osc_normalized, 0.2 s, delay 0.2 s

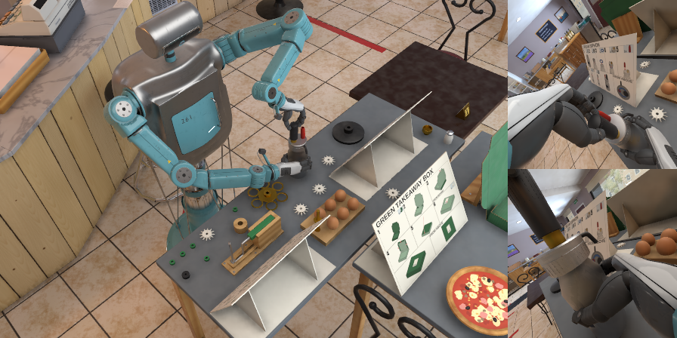R 400 257 86, -40 85 -35, 90 43 1, 72, tips 15 3 124, 21 89 125, 4 91 125. L 398 241 271, 0 0 -100, -26 -97 0, 24, tips 14 -26 124, 22 -65 125, 5 -65 125. Base. Camera 1312 -735 1486, -52 43 -73, 70 71 -7

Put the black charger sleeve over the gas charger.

[0.000, 0.000, 0.000, 0.000, 0.000, 0.000, -0.18, 0.000, 0.000, 0.000, 0.000, 0.000, 0.000, 0.000, 0.000, 0.000, 0.001, 0.000, -0.018, 0.000, 0.000, 0.000, 0.82, 0.000, 0.000, 0.000, 0.000, 0.000, 0.000, 0.000, 0.000, 0.000, 0.000, 0.000, 0.000]
